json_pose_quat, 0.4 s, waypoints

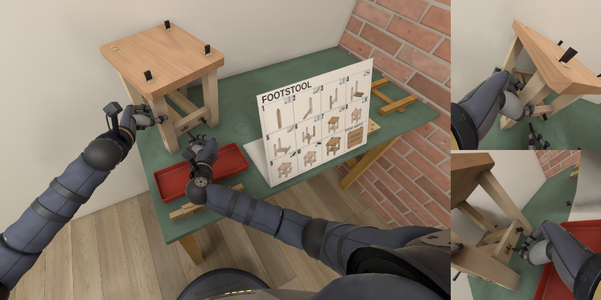R 587 -24 75, 86 40 -33, 43 -90 2, 0, tips 15 37 124, 16 53 125, 6 45 63, -10 43 56, -22 42 51. L 619 65 182, 43 -80 -42, -88 -47 0, 18, tips 15 -24 124, 15 -69 125, 6 -45 63, -10 -43 56, -22 -42 51. Base. Head -14 54. Camera 122 -17 626, 58 -14 -80, -24 -97 0
{"right": {"position": [0.587, -0.024, 0.075], "rotation": [0.117, -0.793, -0.184, -0.568], "gripper": 0.000, "thumb": [0.015, 0.037, 0.124], "index": [0.016, 0.053, 0.125], "middle": [0.006, 0.045, 0.063], "ring": [-0.010, 0.043, 0.056], "little": [-0.022, 0.042, 0.051]}, "left": {"position": [0.619, 0.065, 0.182], "rotation": [0.277, 0.722, -0.433, 0.463], "gripper": 0.018, "thumb": [0.015, -0.024, 0.124], "index": [0.015, -0.069, 0.125], "middle": [0.006, -0.045, 0.063], "ring": [-0.010, -0.043, 0.056], "little": [-0.022, -0.042, 0.051]}, "base": [0.000, 0.000, 0.000], "head": [-0.238, 0.935]}

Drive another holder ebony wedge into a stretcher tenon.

{"right": {"position": [0.594, -0.022, 0.076], "rotation": [0.118, -0.796, -0.165, -0.571], "thumb": [0.016, 0.044, 0.122], "index": [0.017, 0.045, 0.123], "ring": [-0.011, 0.043, 0.056], "little": [-0.021, 0.041, 0.052]}, "left": {"position": [0.618, 0.065, 0.182], "gripper": 0.002, "thumb": [0.016, -0.050, 0.116], "index": [0.019, -0.040, 0.115], "middle": [0.007, -0.045, 0.063], "ring": [-0.011, -0.043, 0.056]}}
